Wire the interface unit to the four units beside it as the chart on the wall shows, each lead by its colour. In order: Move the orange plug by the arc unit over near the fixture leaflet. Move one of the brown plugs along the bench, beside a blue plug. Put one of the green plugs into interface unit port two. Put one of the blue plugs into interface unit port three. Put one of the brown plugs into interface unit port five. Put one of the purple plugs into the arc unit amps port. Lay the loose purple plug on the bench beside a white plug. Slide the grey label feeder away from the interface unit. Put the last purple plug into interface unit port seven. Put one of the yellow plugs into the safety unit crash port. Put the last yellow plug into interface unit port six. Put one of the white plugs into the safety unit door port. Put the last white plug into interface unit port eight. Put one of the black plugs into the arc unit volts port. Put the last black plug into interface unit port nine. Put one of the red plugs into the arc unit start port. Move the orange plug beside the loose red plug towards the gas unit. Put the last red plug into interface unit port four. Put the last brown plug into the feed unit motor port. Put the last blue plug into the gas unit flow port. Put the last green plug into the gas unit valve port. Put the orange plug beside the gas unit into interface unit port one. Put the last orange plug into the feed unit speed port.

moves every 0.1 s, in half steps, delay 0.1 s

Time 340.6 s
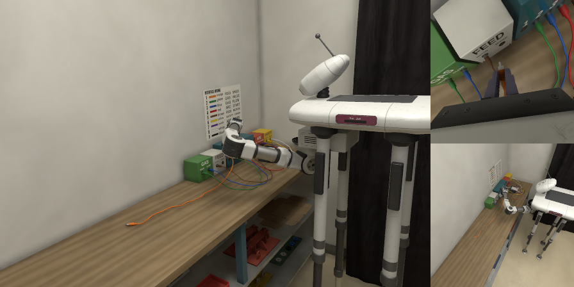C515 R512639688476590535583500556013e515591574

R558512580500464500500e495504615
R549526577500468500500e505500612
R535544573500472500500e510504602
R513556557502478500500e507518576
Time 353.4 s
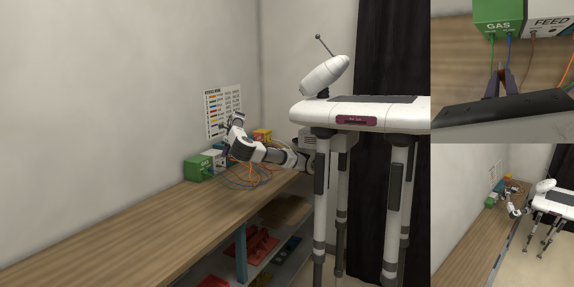C515 R505627656463591519546500589013e523588553

R567500589500512500500e470496592
R559508590500512500500e468516602
R547520595500510500500e473516602
R525534592502510500500
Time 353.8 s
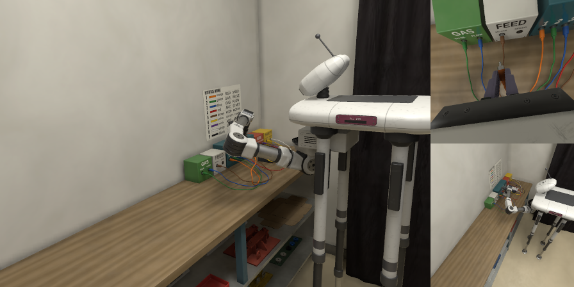C515 R519628675465591523554500584013e516588572

R495552583502510500500
R472572570502510500500
R460584555500508500500
R460582541500506500500
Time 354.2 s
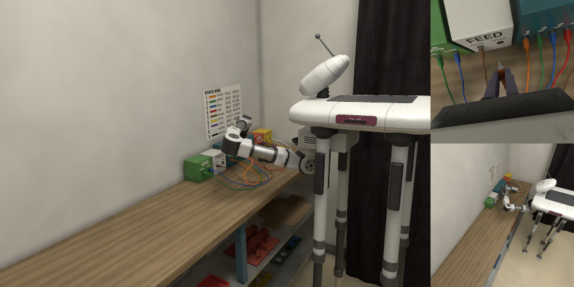C515 R517640692466591525560500580013e513592589

R465570528
R472548517502502502500
R479524512
R487508508
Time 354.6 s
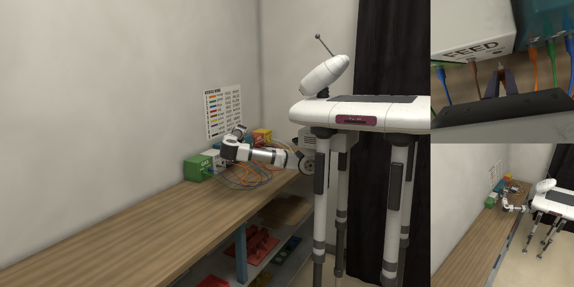C515 R511653697467591526562500579013e511600593

hold
R496500500
hold
hold
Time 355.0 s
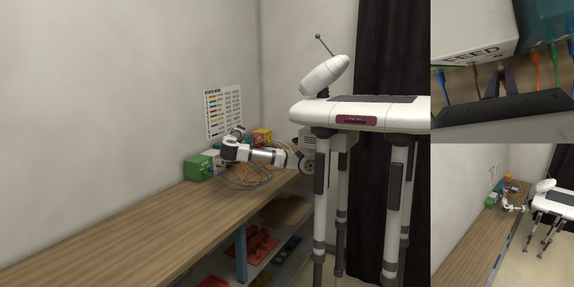C515 R510654698467591526562500579013e511601594

hold
R498500500
R494500505
R493502507
R493502507
R493500507
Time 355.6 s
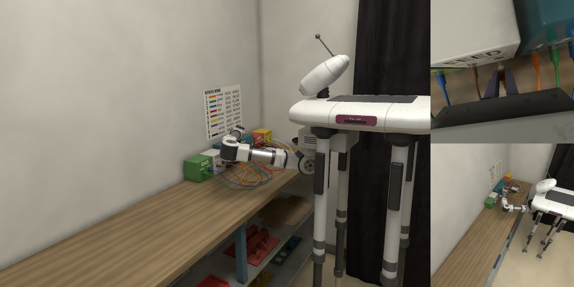C515 R509654699467591526562500579013e511601595

R491500507
R491500507500498500500
R491500507
R489500507
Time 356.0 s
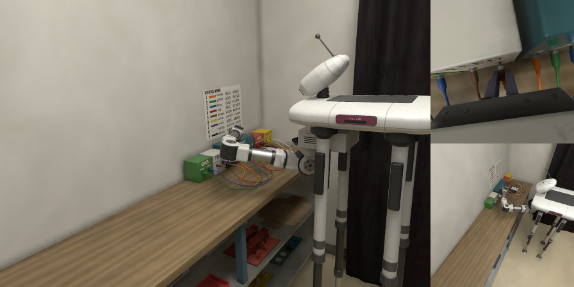C515 R507654700467591526561500579013e511602596

R487500510
R485500512
R483500512
R485500512
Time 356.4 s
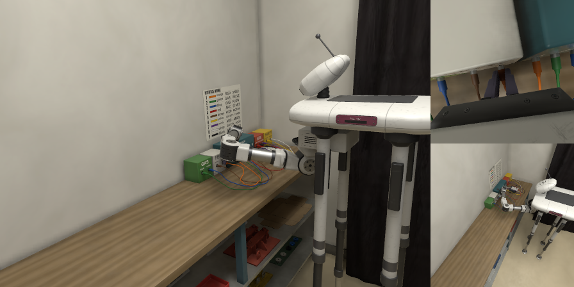C515 R506654702467591525561500579013e511602597

R500500500500500500500
R500500500502500502500
hold
hold
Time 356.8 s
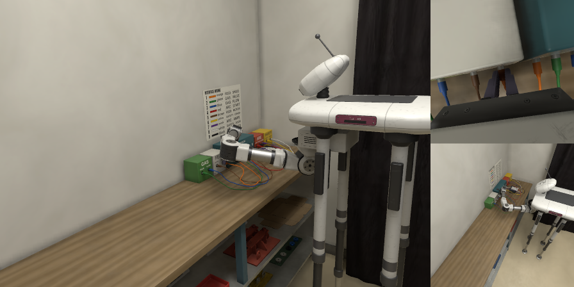C515 R505654702467591525561500579013e511602597

hold
hold
R500500500502500502500
R502500498
hold
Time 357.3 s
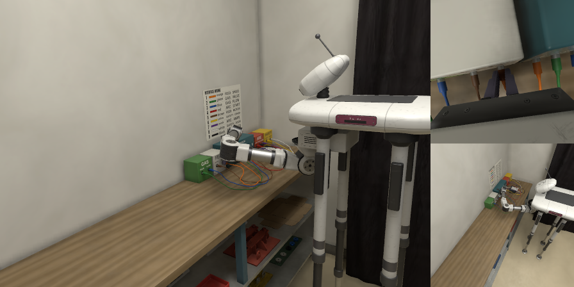C515 R505654702467591526561500579013e511602597

hold
R500500500
hold
hold
hold
R500500500500500500515
R500500500500500500513
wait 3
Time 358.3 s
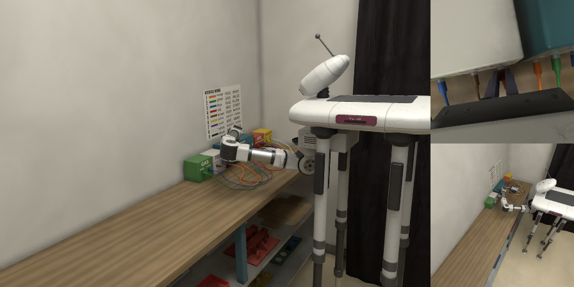C515 R505654702467591526561500579013e511602597

hold
R502490498
R509468493
R517444492502500502500
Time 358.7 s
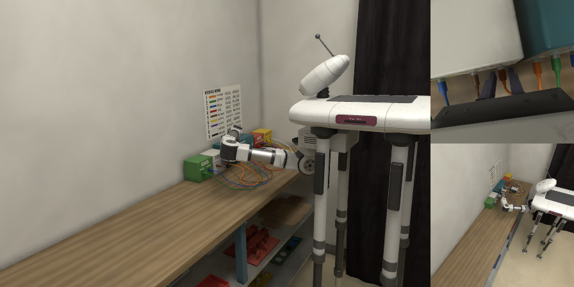C515 R506653701467591526561500579026e511601596

R530424495505500507500
R547418503507500511500
R564424515512500515500
R578436527514500518500
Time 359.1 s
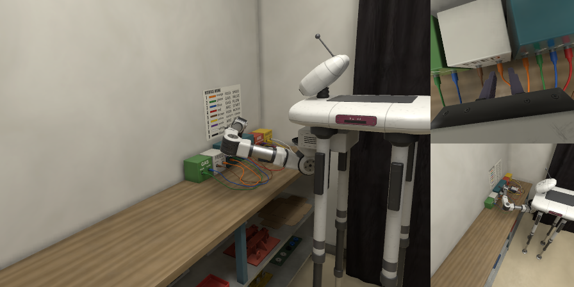C515 R512639700462588529561500579026e513593595

R586450532514500518500e512486551
R591460536512500519500e510500565
R589464540514500518500
R587464538514500518500
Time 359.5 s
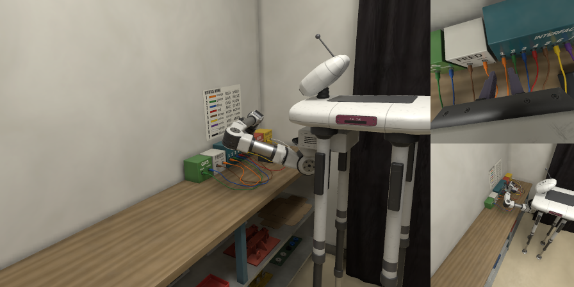C515 R530627707452579538561500579026e515589605

R576468531510500515500
R561474525507500511500e521496556
R542484519505500506500e509518547
R528490513504500504500e505514530
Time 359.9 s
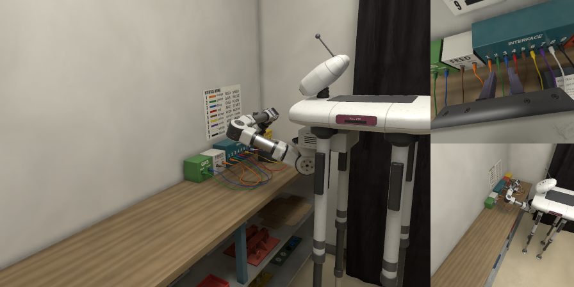C515 R546620714443569544561500579026e521583618

R511496505502500502500
R502498500
hold
hold
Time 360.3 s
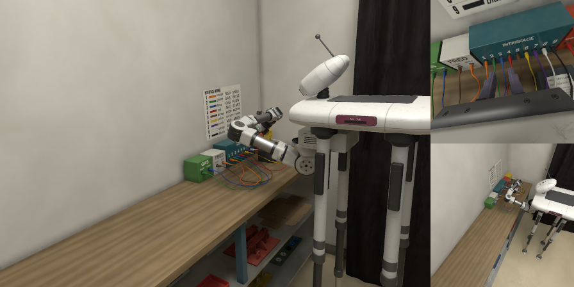C515 R549619715442568545561500579026e522585622

hold
hold
hold
hold
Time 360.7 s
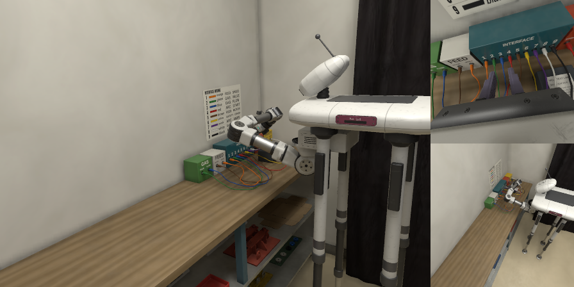C515 R549619715442568545561500579026e522585622

hold
hold
hold
hold
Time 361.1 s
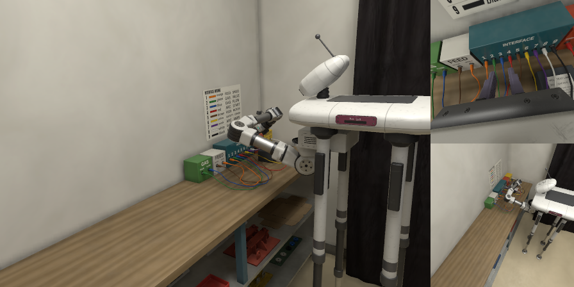C515 R549619715442568545561500579026e522585622

done
